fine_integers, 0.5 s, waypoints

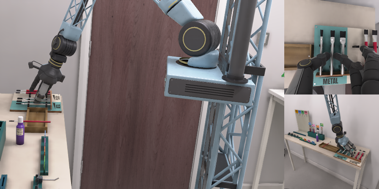R 728 -127 747, 39 0 -92, 26 -96 10, 8, tips 0 -15 174, 30 96 176, 0 16 177, -30 95 176. Camera 203 1550 1310, 3 -96 -28, -99 -7 11
72798,-12747,74712,29985,4270,6134,769,0,-1522,17422,3035,9565,17562,0,1577,17733,-3034,9492,17643

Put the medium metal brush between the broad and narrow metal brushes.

72609,-12977,75512,30077,4102,6057,475,0,-1508,17624,3034,12465,15662,0,1324,17806,-3034,12497,15641
